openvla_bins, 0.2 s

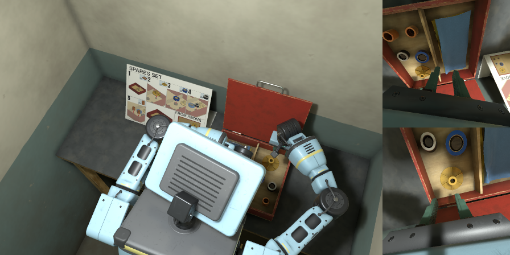R 384 103 1575, 7 46 89, -92 -33 24, 40. L 196 147 1499, 11 19 98, -73 -65 21, 30. Base. Camera 1591, -8 -46 -88

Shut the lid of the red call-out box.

161 135 116 128 128 128 93 132 105 119 146 138 148 70 128 128 128
